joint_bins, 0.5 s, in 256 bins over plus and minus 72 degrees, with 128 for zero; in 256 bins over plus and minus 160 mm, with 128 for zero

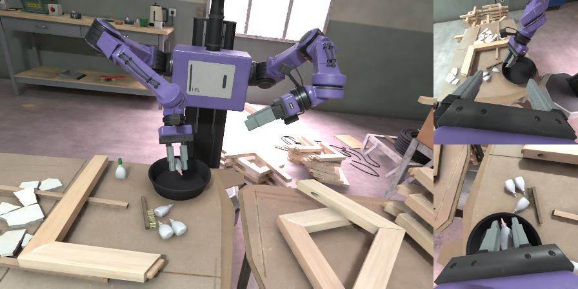R joints 120 31 52 106 66 51 47, 581 -83 110, 51 18 -84, 33 -94 0, 28. L joints 132 22 27 67 48 -87 92, 602 109 286, -5 -82 -57, -95 22 -24, 94. Torso joints 508. Camera 1249 -31 545, -88 7 -46, 2 99 11

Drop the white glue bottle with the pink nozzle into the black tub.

118 125 123 135 105 125 152 66 128 128 128 128 128 128 128 255 128
